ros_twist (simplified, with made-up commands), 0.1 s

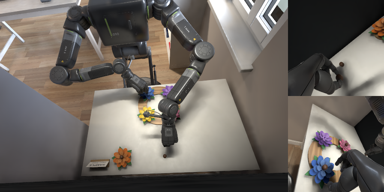R 303 67 95, 0 0 -100, 51 86 0, 32, tips 15 14 124, 15 79 125, 7 43 74, -10 40 66, -22 39 59. L 624 181 75, 0 0 -100, -100 6 0, 6, tips 15 -31 124, 16 -60 125, 6 -44 67, -10 -41 60, -22 -40 54. Base. Camera 786 154 868, -49 -8 -87, 4 99 -12

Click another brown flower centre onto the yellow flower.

right_twist: {linear: {x: 0.054, y: -0.187, z: 0.011}, angular: {x: 0.00, y: -0.01, z: -0.19}}
right_gripper: {position: 0.032}
right_thumb: {thumb_x: 0.000, thumb_y: 0.000, thumb_z: 0.000}
right_index: {index_x: 0.000, index_y: 0.000, index_z: 0.000}
right_middle: {middle_x: 0.000, middle_y: 0.000, middle_z: 0.000}
right_ring: {ring_x: 0.000, ring_y: 0.000, ring_z: 0.000}
right_little: {little_x: 0.000, little_y: 0.000, little_z: 0.000}
left_twist: {linear: {x: -0.193, y: -0.109, z: 0.036}, angular: {x: 0.01, y: 0.01, z: -0.29}}
left_gripper: {position: 0.000}
left_thumb: {thumb_x: 0.000, thumb_y: 0.000, thumb_z: 0.000}
left_index: {index_x: 0.000, index_y: 0.000, index_z: 0.000}
left_middle: {middle_x: 0.000, middle_y: 0.000, middle_z: 0.000}
left_ring: {ring_x: 0.000, ring_y: 0.000, ring_z: 0.000}
left_little: {little_x: 0.000, little_y: 0.000, little_z: 0.000}
cmd_vel: {linear: {x: 0.000, y: 0.000}, angular: {z: 0.00}}
